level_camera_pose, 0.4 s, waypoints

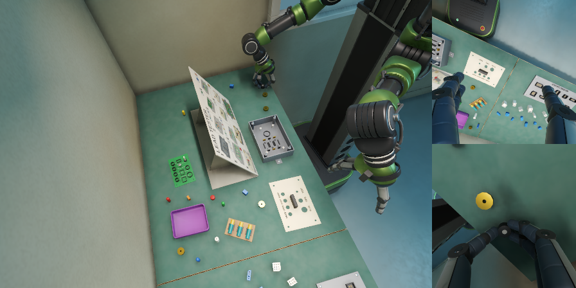R 150 908 886, 0 100 1, -94 0 33, 15, tips 0 -17 146, 12 14 147, -12 14 147. L 317 657 247, 0 100 0, 56 0 -83, 126, tips 0 75 145, 12 -74 147, -12 -74 147. Base. Camera 926, -8 85 52, 100 9 0
R538727472500600501406500533015t500500500i500500500m500500500 L579664312500600500556500417126t500500500i500500500m500500500 B500500500

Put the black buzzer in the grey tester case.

R537709460499600500403499523001t500505498i500495499m500497498
